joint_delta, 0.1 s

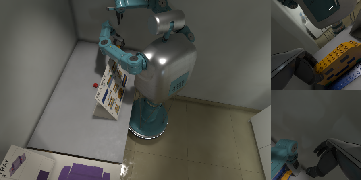R joints 133 -13 -100 61 91 -107 110, 521 47 394, 1 0 -100, 71 -70 1, 52, tips 15 13 125, 21 80 125, 4 80 125. L joints 85 9 -79 49 111 -89 -94, 525 42 116, -1 0 -100, 65 76 0, 26, tips 15 -24 124, 21 -65 125, 4 -66 125. Torso joints 254. Base. Camera -446 750 1232, 38 -41 -83, -61 -79 11

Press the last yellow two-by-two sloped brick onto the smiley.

R499498499494499501496501t500500500i500500500m500500500 L492492498478494501484484t504466487i499522492m500511496 B500500500
